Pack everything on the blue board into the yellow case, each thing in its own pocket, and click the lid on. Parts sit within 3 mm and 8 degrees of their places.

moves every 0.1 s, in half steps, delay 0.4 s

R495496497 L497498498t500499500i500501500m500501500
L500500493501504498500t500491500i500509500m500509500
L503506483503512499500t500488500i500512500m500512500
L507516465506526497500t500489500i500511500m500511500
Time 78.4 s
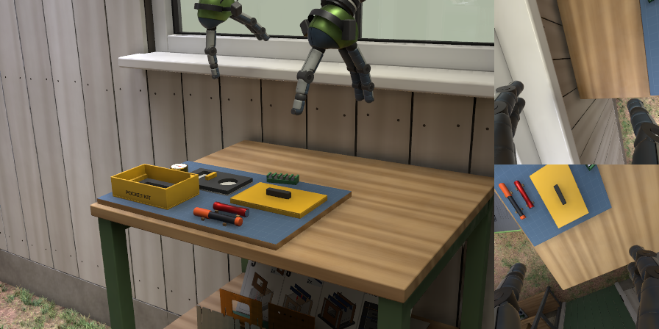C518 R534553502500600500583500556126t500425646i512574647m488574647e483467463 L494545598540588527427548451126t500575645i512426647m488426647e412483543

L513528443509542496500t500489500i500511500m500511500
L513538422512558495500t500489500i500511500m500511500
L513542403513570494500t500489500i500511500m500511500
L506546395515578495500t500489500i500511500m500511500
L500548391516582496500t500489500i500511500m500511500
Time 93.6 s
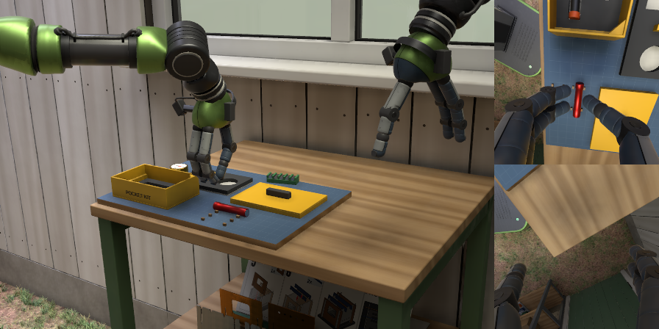C518 R561561466500600500587500549126t500425646i512574647m488574647e508474432 L484588511497600497557505582015t500516646i512484647m488485647e391515487

hold
hold
L498530499t500504500i500496500m500496500
L498558499t500505500m500495500
L497568501i500496500m500496500
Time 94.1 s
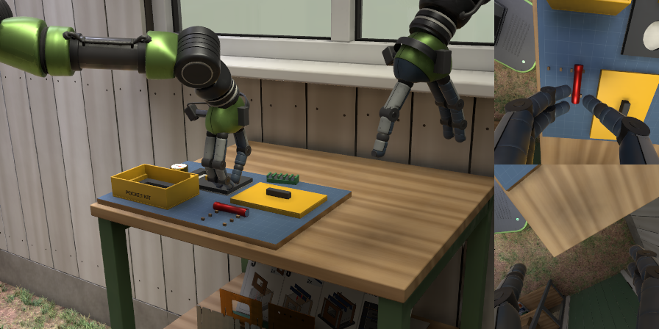C518 R561561466500600500587500549126t500425646i512574647m488574647e508475432 L489589508500600500557500582015t500516646i512484647m488485647e395515487

L497558501501500498500
L498540499
L497526498
L498514499
hold
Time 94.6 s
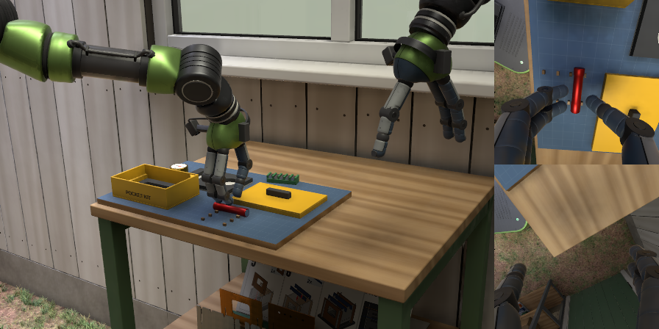C518 R561561466500600500587500549126t500425646i512574647m488574647e508474432 L489597508499600500557500582023t500521646i512481647m488480647e396515487

hold
L498500499
hold
hold
Lt500494500i500505500m500505500
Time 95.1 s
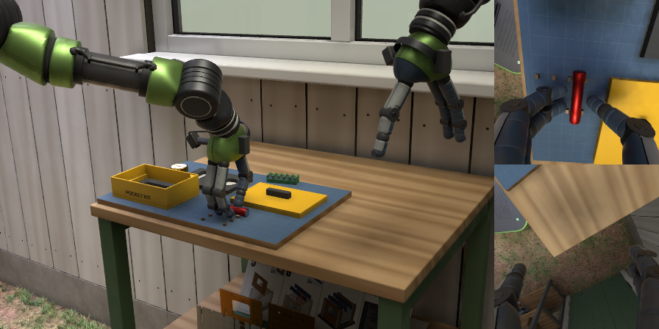C518 R561562466500600500587500549126t500425646i512574647m488574647e508475432 L489601508500600500557500582024t500521646i512480647m488480647e398515487

hold
Lt500494500i500505500m500505500
Lt500494500i500505500m500505500
Lt500494500i500505500m500505500
Lt500499500i500501500m500501500
Lt500495497i500503498m500504498
Lt500491496i500507497m500507497
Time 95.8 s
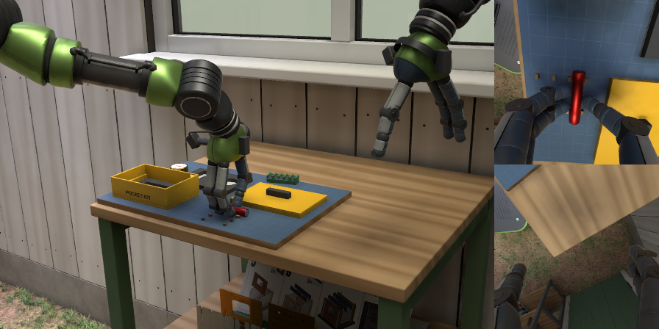C518 R561561466500600500587500549126t500425646i512574647m488574647e508474432 L489601508500600500557500582013t500515646i512485647m488485647e398515487

Lt500488494i500509496m500509496
hold
L498494499t500490496
L498486499i500509497m500509497
L498472499
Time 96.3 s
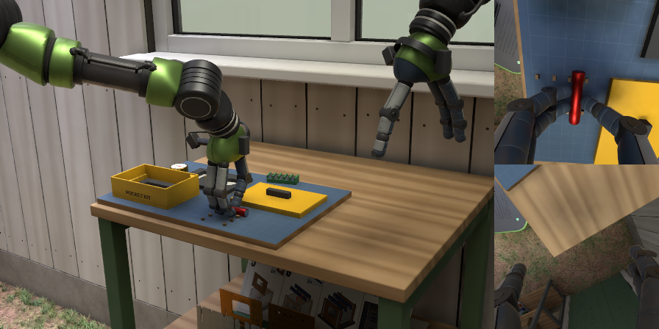C518 R561562466500600500587500549126t500425646i512574647m488574647e508474432 L489601508500600500557500582010t500513645i512486647m488486647e398515487

L498452499
L491440504
L480434514503500499500
L458444531506500497500
L433460551511500493500
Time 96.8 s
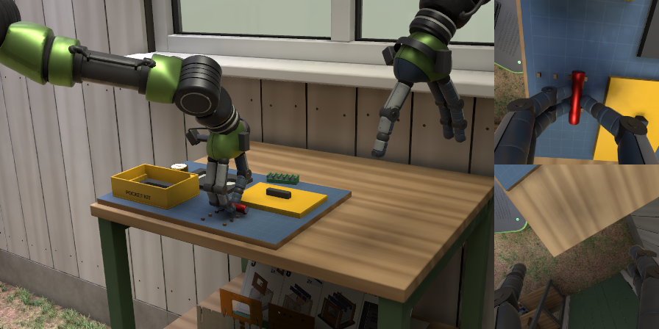C518 R561561466500600500587500549126t500425646i512574647m488574647e508474432 L489599508500600500557500582010t500513645i512486647m488486647e397515487

L408478569513500489500
L391488582516498489500
L383494589519498488500
L379498591519500488500
L384500587519500488500
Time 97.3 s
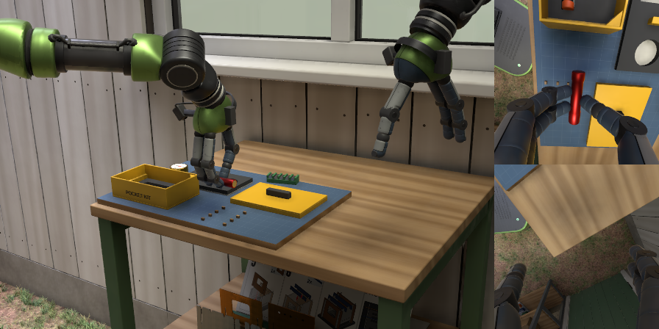C518 R561562466500600500587500549126t500425646i512574647m488574647e508474432 L481588515503600505557494582010t500513645i512486647m488486647e384515486

L393500579518500490500
L415502561515500490500
L443506541
L468508523506500497500
hold
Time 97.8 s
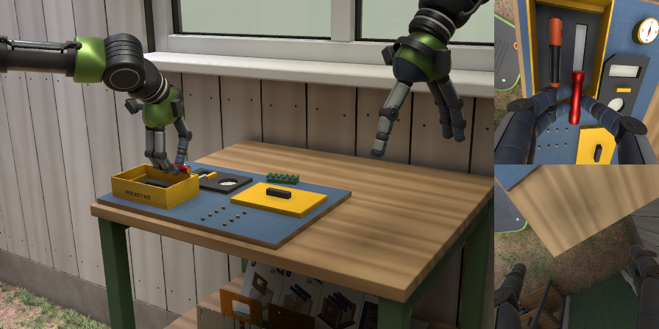C518 R561561466500600500587500549126t500425646i512574647m488574647e508474432 L460588531511598515556482581010t500513645i512486647m488486647e368513479

L492504505
hold
hold
hold
hold
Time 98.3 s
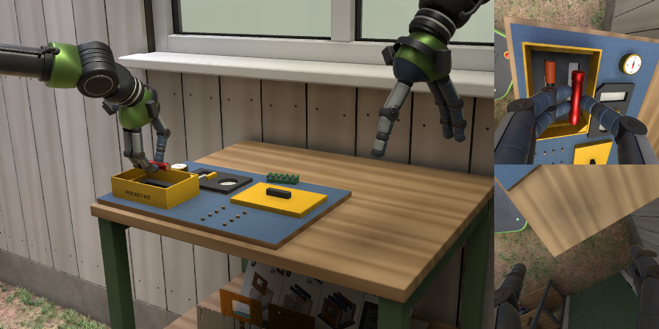C518 R561561466500600500587500549126t500425646i512574647m488574647e508474432 L451589539514597520555475579010t500513645i512486647m488486647e363511471

L498512499
L500526500
L500536500
L500536500
L498530499
L499524497
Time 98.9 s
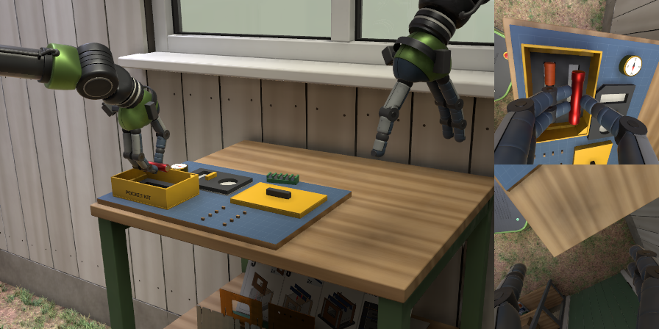C518 R561561466500600500587500549126t500425646i512574647m488574647e508474432 L451590539514597520555475580010t500513645i512486647m488486647e363511471

L498518499t500491497m500510496
L498514499
hold
hold
hold
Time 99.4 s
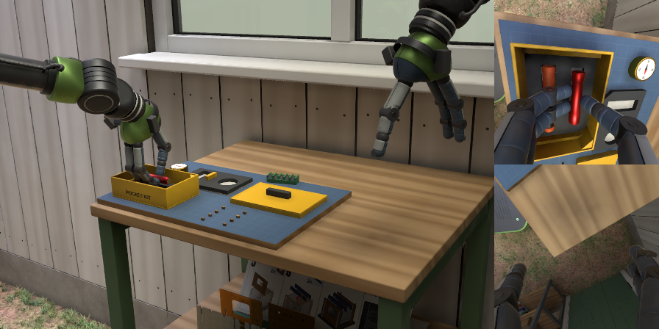C518 R561561466500600500587500549126t500425646i512574647m488574647e508474432 L451596539514597520555475580010t500513645i512486647m488486647e365512472

hold
Lt500493497i500507497m500507497
Lt500498499i500502499m500502499
Lt500501500i500499500m500499500
Lt500502500i500498500m500498500
Li500498500m500498500
hold
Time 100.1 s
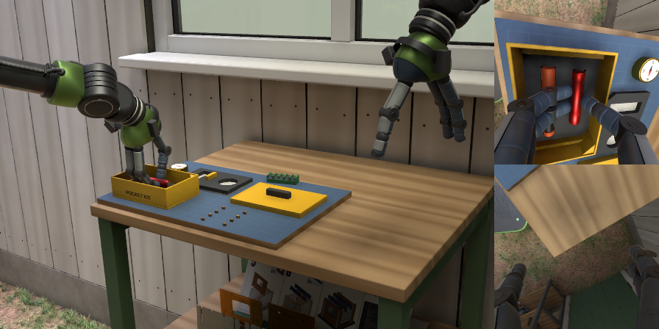C518 R561561466500600500587500549126t500425646i512574647m488574647e508474432 L451598539514597520555475580010t500513645i512486646m488486646e366512473

hold
L499490497
L499480497
L499458497t500501500
L498442499499500502500
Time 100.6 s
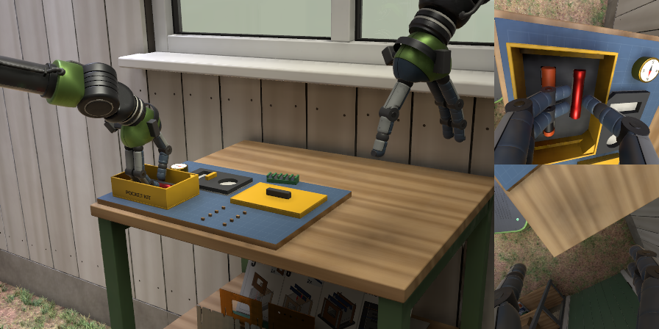C518 R561561466500600500587500549126t500425646i512574647m488574647e508474432 L451598539514597520555475580014t500516645i512485646m488485646e366512473

L499438497491500507500
L500446496484498511500
L501464494476500516500
L503480490470500519500
L503490490473502519500
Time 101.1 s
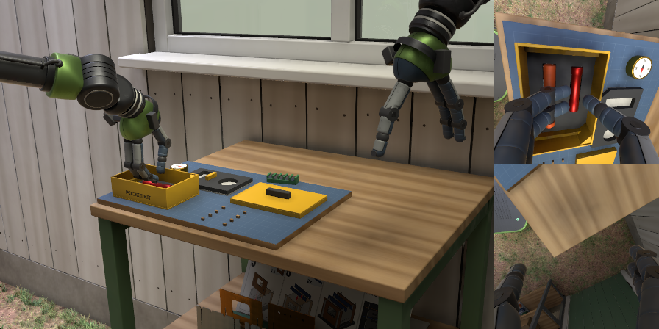C518 R561561466500600500587500549126t500425646i512574647m488574647e508474432 L451593539514597520555475580015t500516645i512484646m488484646e364511472

L502494492477502515500
hold
L498498496
hold
hold
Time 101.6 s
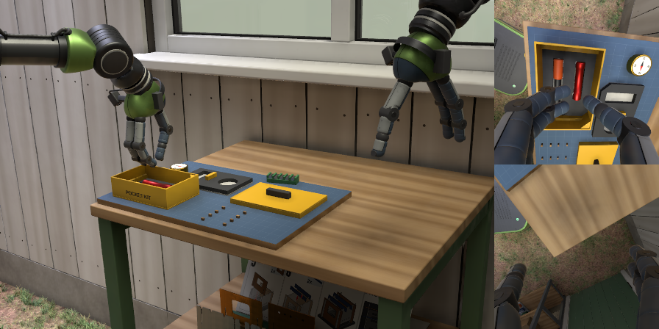C518 R561561466500600500587500549126t500425646i512574647m488574647e508474432 L451586537504600506556493582016t500517645i512484646m488484646e368512473

hold
hold
Lt500501500
Lt500509503i500492503m500492503
Lt500527505i500473505m500474505
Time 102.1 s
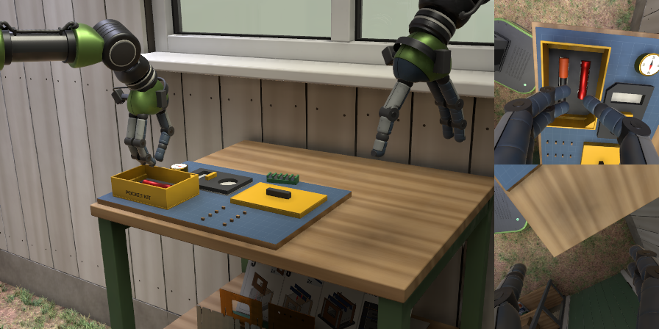C518 R561561466500600500587500549126t500425646i512574647m488574647e508474432 L451586537500600500557500582016t500517645i512484646m488484646e370513474

Lt500546503i500456503m500457503
Lt500546498i500455498m500455498
Lt500532495i500466495m500466495
Lt500517495i500481495m500480495
hold
Lm500496499
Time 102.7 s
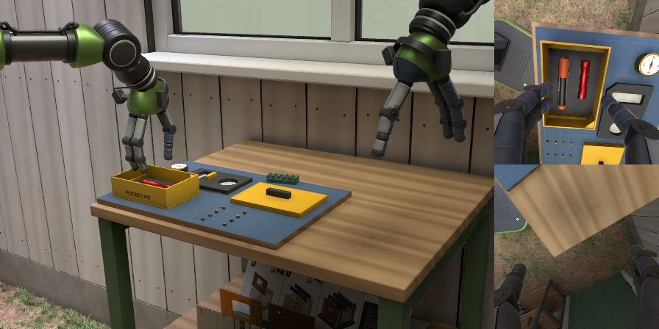C518 R561561466500600500587500549126t500425646i512574647m488574647e508474432 L451586537500600500557500582081t500551651i512452652m488453652e371513474

L498498499500498500500t500496500i500504500m500504500
L500498500500490500500t500488500i500512500m500512500
L502498501500480500500t500488500i500512500m500512500
L507500504500460500500t500489500i500511500m500511500
L511500504500442500500t500489500i500511500m500511500
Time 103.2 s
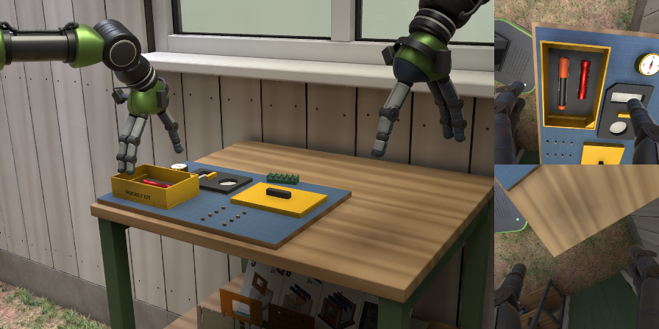C518 R561561466500600500587500549126t500425646i512574647m488574647e508474432 L451586537500600500557500582126t500575645i512427646m488426646e371513474

L515500506500426500500t500489500i500511500m500511500
L517498507502416501500t500489500i500511500m500511500
L516498509502410501500t500489499i500511498m500511498
L518496508502408501500t500489494i500511493m500511493
L518498508500408500500t500489489i500512488m500512488
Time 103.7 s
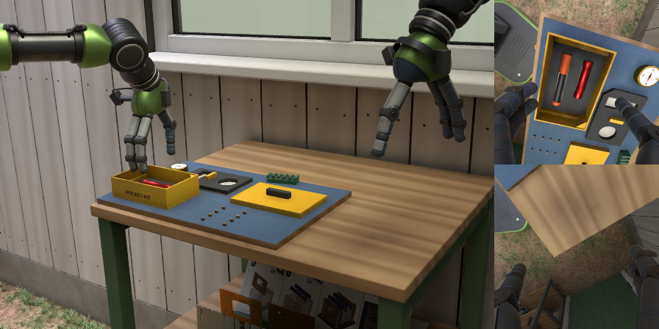C518 R561561466500600500587500549126t500425646i512574647m488574647e508474432 L453586537500600499532500595092t500555646i512447647m488446647e374514478

L518498508500408500500t500488485i500512486m500513486
L517498510502408501500t500489489i500511490m500511490
L518498508502408501500t500489494i500510495m500511495
L517498507502408501500t500490498i500510499m500510499
L517498507500408500500t500488499i500512499m500512499
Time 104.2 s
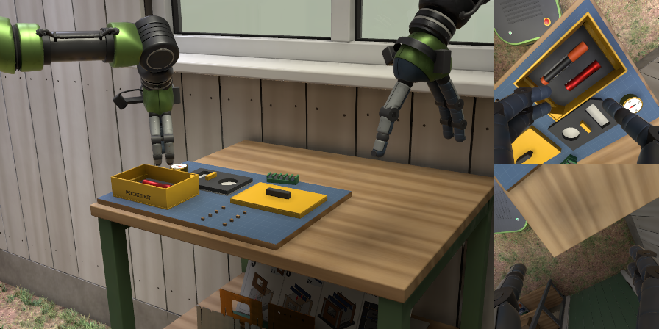C518 R561561466500600500587500549126t500425646i512574647m488574647e508474432 L456586539500600500476500597058t500539638i512464638m488463638e382515483

L517498510500408500500t500498499i500502499m500501499
L522496513499408497500t500495498i500503499m500503499
L537496524502412489500t500499500m500501500
L552494533505418480500t500496499i500503500m500503500
L560494540506418474500t500495498i500504499m500504499
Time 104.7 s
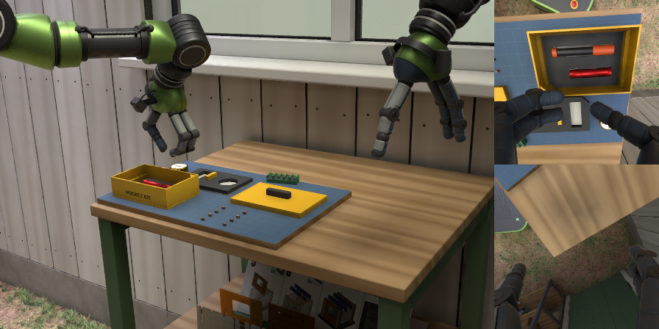C518 R561561466500600500587500549126t500425646i512574647m488574647e508474432 L460586541501600501419500558025t500522630i512480630m488480630e398515491

L562494541506416471500t500500501i500500501m500500501
L555494537503414472500t500498500i500501500m500502500
L548494533501412475500t500500502i500501501m500501501
L536496526496410479500t500498500i500502500m500502500
L526496520491408483500t500501500i500500501m500500501
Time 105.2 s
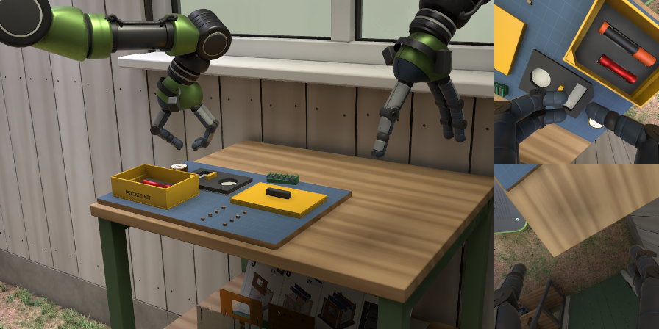C518 R561562466500600500587500549126t500425646i512574647m488574647e508475432 L470585547512599506401512503018t500518628i512482630m488482630e408512499

L514498511488408488500t500500501i500501500
L505498503483408493500
L496500495480408498500
L490500489477410503500m500501500
L480502483476412509500t500500499
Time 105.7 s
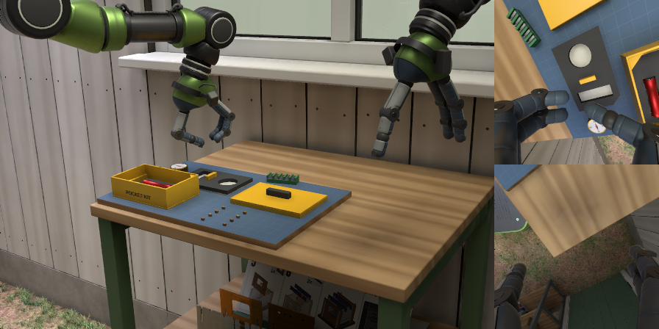C518 R561562466500600500587500549126t500425646i512574647m488574647e508475432 L478585553519597514420524445018t500518629i512483631m488483631e413510504

L472502477473414514500
L471502474475416515500
L476500474477416515500
L489500484483414509500
L500498496491412504500
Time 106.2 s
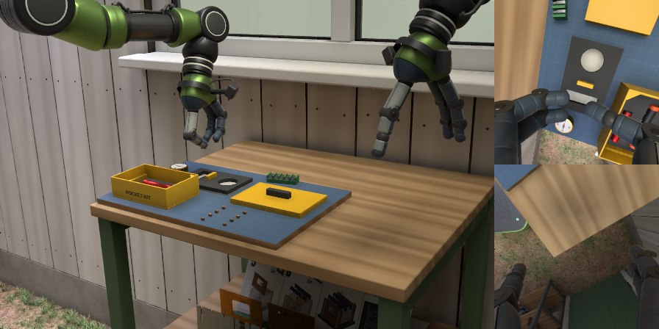C518 R561562466500600500587500549126t500425646i512574647m488574647e508475432 L477585551510599510463513408017t500518630i512484631m488484631e413510507

L510498503497410501500
L513498505498408499500
L516498505498408499500
L516498505498410499500
L515500506501420498500
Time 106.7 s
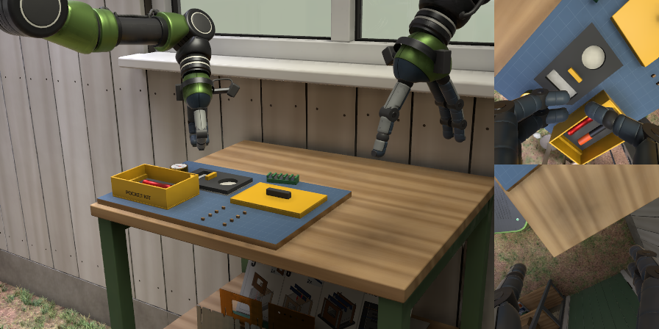C518 R561562466500600500587500549126t500425646i512574647m488574647e508475432 L474586548500600501521501402017t500518629i512484631m488484631e409511507

L511502504501434498500
L508510502501456498500
L504518500501474498500
L500518500
L498510499
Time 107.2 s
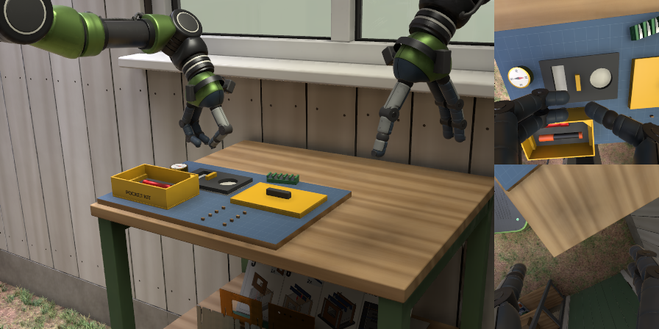C518 R561561466500600500587500549126t500425646i512574647m488574647e508475432 L477586550499600500573500432017t500518629i512484631m488484631e404513503

hold
L498500499500500500500
hold
hold
L499520497
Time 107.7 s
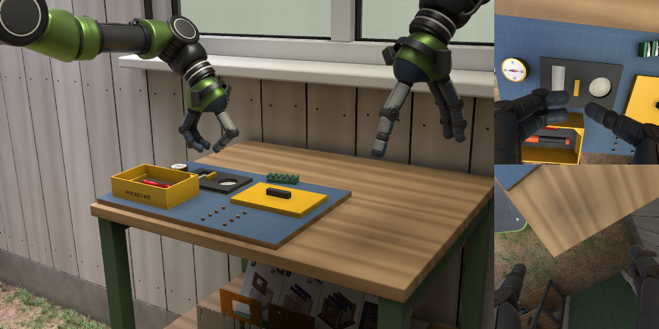C518 R561561467500600500587500549126t500425646i512574647m488574647e508475432 L478589550500600500583500444017t500518629i512484631m488484631e403513501

L498544496
L497562498
L497564498
L498554499
L498542499
L498528499
